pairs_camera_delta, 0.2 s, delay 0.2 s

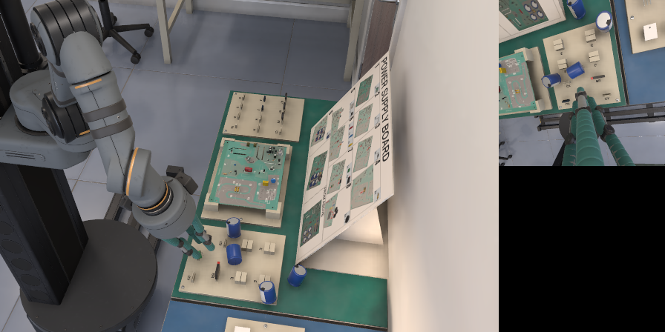R -99 163 1110, 32 52 79, 37 70 -61, 23. Base. Camera 1775, 0 -68 -73

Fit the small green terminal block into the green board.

position x=-2 y=+0 z=-2 rotation rx=+8.7 ry=+13.5 rz=+4.2 | base forward=+0 left=+0 turn_left=+0.0
